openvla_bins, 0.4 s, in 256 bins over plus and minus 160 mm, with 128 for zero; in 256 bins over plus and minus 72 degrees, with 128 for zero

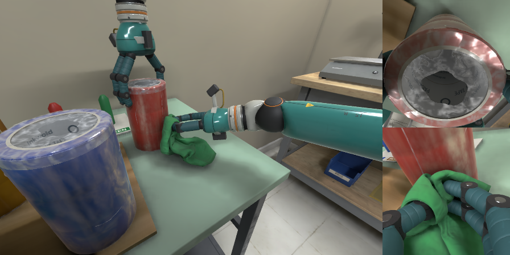R -45 -7 411, -91 8 40, 37 -24 90, 0, tips 0 -10 144, 12 5 145, -12 5 145. L -118 -88 391, 1 87 50, 55 -42 72, 98, tips 0 57 146, 12 -57 146, -12 -58 147. Base. Head -2 30. Camera 265, 0 -87 -50

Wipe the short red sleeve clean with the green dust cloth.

126 129 127 128 128 128 0 128 128 128 128 128 128 128 128 128 128 128 127 128 197 167 167 128 128 128 128 128 128 128 128 128 128 128 128 128 128
